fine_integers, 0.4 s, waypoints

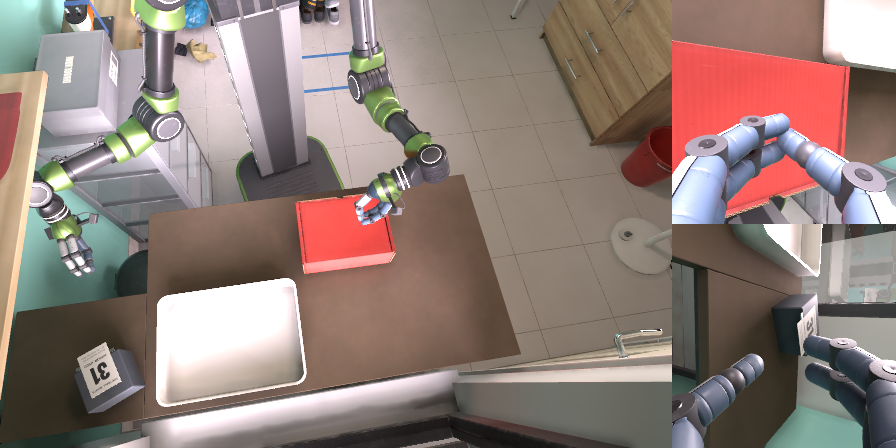R 419 -671 145, 89 5 -45, 45 2 89, 30, tips 0 -24 145, 12 23 147, -12 23 147. L 574 59 196, 13 -53 -84, -28 -83 48, 0, tips 0 3 144, 12 -5 147, -12 -6 146. Base. Camera 921 -200 1171, -34 17 -93, 38 92 3
41880,-67075,14498,15149,15960,9865,3016,0,-2421,14533,1151,2294,14702,-1152,2317,14692,57436,5946,19640,25729,-3217,2770,0,0,335,14433,1152,-454,14651,-1152,-566,14585,0,0,0

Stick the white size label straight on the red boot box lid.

41826,-66984,14519,15139,15953,9856,3014,0,-2414,14537,1151,2283,14707,-1152,2327,14687,57390,6019,19647,25714,-3214,2777,0,0,284,14417,1151,-372,14569,-1152,-586,14594,4902,-5452,918
